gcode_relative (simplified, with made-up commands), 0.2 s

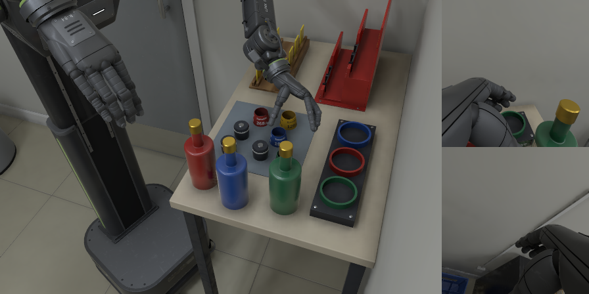R 564 -175 490, 0 0 -100, 100 0 0, 81, tips 13 -10 103, 18 89 104, 3 90 105, -11 90 102, -24 88 86. L 594 190 188, 36 -66 -66, -90 -43 -6, 81, tips 13 8 104, 18 -87 105, 3 -87 105, -10 -87 102, -23 -85 87. Base. Camera 984 -358 823, -53 45 -72, 71 69 -9

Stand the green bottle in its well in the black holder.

T2 G91 G1 X-1.8 Y-3.4 Z-20.6 A-6.4 B-2.0 C3.2 S80.6
